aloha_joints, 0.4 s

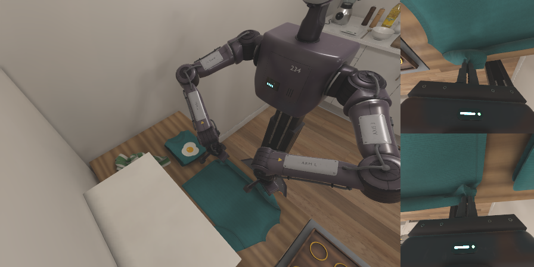R joints 71 25 -109 90 -72 4 155, 324 -101 856, -40 0 -92, -1 -100 0, 3. L joints 83 37 -114 109 -74 0 144, 322 169 911, -28 8 -96, -30 -95 1, 4. Torso joints 845. Base. Camera 781 280 1725, -42 -51 -75, -75 66 -3
[1.451, 0.643, -1.995, 1.896, -1.300, -0.005, 2.508, 0.03, 1.247, 0.440, -1.907, 1.578, -1.265, 0.073, 2.712, 0.02, 0.845, 0.000, 0.000, 0.000]

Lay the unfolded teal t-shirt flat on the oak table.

[1.516, 0.472, -2.103, 1.669, -1.288, 0.175, 2.366, 0.01, 1.248, 0.386, -1.911, 1.451, -1.299, 0.169, 2.641, 0.00, 0.846, 0.000, 0.000, 0.000]
